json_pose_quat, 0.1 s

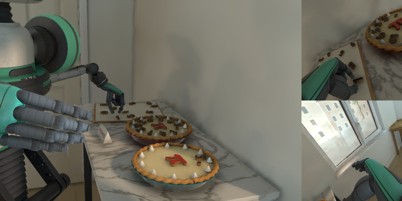R 420 -284 327, 35 85 -39, 93 -35 7, 96, tips 15 -12 123, 21 106 124, 4 106 125, -13 107 122, -28 104 102. L 82 566 44, 8 -11 -99, -72 -70 2, 7, tips 15 -31 124, 16 -62 125, 6 -43 75, -10 -40 66, -22 -39 60. Base. Camera 704 -654 473, -34 90 -27, 93 36 3
{"right": {"position": [0.420, -0.284, 0.327], "rotation": [0.289, -0.675, -0.489, -0.471], "gripper": 0.096, "thumb": [0.015, -0.012, 0.123], "index": [0.021, 0.106, 0.124], "middle": [0.004, 0.106, 0.125], "ring": [-0.013, 0.107, 0.122], "little": [-0.028, 0.104, 0.102]}, "left": {"position": [0.082, 0.566, 0.044], "rotation": [0.034, 0.919, -0.389, 0.060], "gripper": 0.007, "thumb": [0.015, -0.031, 0.124], "index": [0.016, -0.062, 0.125], "middle": [0.006, -0.043, 0.075], "ring": [-0.010, -0.040, 0.066], "little": [-0.022, -0.039, 0.060]}, "base": [0.000, 0.000, 0.000]}

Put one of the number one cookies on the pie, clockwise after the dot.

{"left": {"position": [0.086, 0.565, 0.042], "thumb": [0.016, -0.031, 0.124], "ring": [-0.011, -0.040, 0.066]}}
